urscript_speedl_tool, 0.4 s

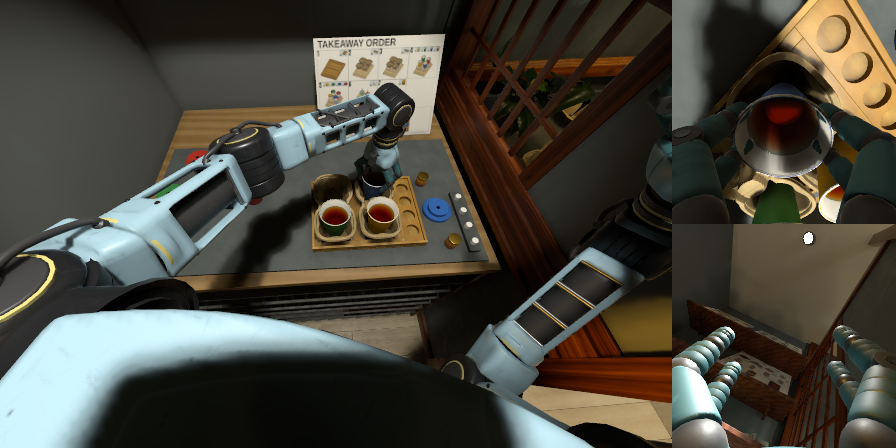R 311 61 167, -29 -94 19, 91 -33 -24, 85, tips 18 -50 131, 19 50 131, -19 50 131, -19 -50 131. L 112 519 444, 0 100 0, 76 0 -66, 56, tips 19 36 131, 19 -37 131, -19 -37 131, -19 36 131. Base. Head 17 60. Camera 1471, 0 87 50, 100 0 0

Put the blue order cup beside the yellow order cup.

speedl(in_tool([0.000, 0.000, 0.000, 0.00, 0.00, 0.00]), a=5) # right
rq_move(61) # right
set_thumb([0.000, 0.000, 0.000]) # right
set_index([0.000, 0.000, 0.000]) # right
set_middle([0.000, 0.000, 0.000]) # right
set_ring([0.000, 0.000, 0.000]) # right
speedl(in_tool([0.000, 0.000, 0.000, 0.00, 0.00, 0.00]), a=5) # left
rq_move(95) # left
set_thumb([0.000, 0.041, 0.003]) # left
set_index([-0.003, -0.046, 0.003]) # left
set_middle([-0.003, -0.051, 0.003]) # left
set_ring([-0.003, 0.046, 0.003]) # left
set_base([0.000, 0.000, 0.000])
set_head([0.00, 0.00])
